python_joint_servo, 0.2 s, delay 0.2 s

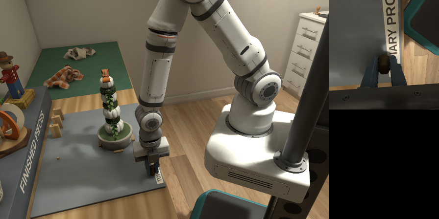R joints -43 33 135 0 12 -86, 329 249 34, 0 0 -100, -78 -62 0, 18. Torso joints 489. Base. Camera 41 760 668, 35 -76 -55, -91 -41 -2
arm.servo_j([-0.748, 0.585, 2.349, 0.005, 0.206, -1.501])
arm.gripper.move(0.018)
torso.move(0.489)
base.move(0.000, 0.000, 0.000)

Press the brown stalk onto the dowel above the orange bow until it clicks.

arm.servo_j([-0.695, 0.391, 2.334, 0.003, 0.414, -1.551])
arm.gripper.move(0.009)
